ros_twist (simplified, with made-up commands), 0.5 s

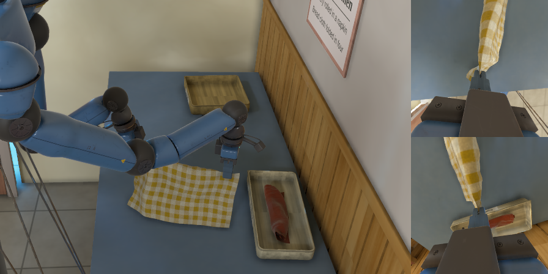R 639 24 173, 0 1 -100, 35 94 1, 3. L 373 125 174, 29 -9 -95, -35 -94 -2, 3. Base. Camera 259 -1218 1201, 19 80 -57, 98 -19 6

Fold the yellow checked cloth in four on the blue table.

right_twist: {linear: {x: 0.014, y: -0.062, z: 0.040}, angular: {x: -0.01, y: 0.01, z: -0.55}}
right_gripper: {position: 0.005}
left_twist: {linear: {x: 0.082, y: 0.077, z: 0.040}, angular: {x: 0.23, y: -0.17, z: -0.51}}
left_gripper: {position: 0.006}
cmd_vel: {linear: {x: 0.000, y: 0.000}, angular: {z: 0.000}}
